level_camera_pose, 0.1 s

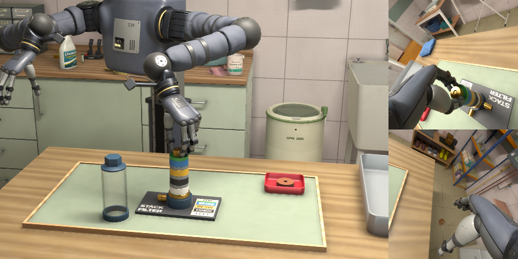R -509 452 1605, 0 100 0, -58 0 -81, 96, tips 15 -12 123, 21 106 124, 4 106 125, -13 107 122, -28 104 102. L -36 518 1349, 1 100 1, -66 0 75, 24, tips 22 -26 125, 23 -66 126, 5 -63 125, -10 -41 57, -22 -41 51. Base. Camera 693, 0 33 95, 100 0 0
R373613651500600500442500419096t500500500i500500500m500500500r500500500l500500500 L491629587501600501434500575024t500500500i500500500m500500500r500500500l500500500 B500500500

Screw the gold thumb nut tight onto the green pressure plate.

L491629587500600500435500576029t499503500i499497500m500497500r500501500l501500500
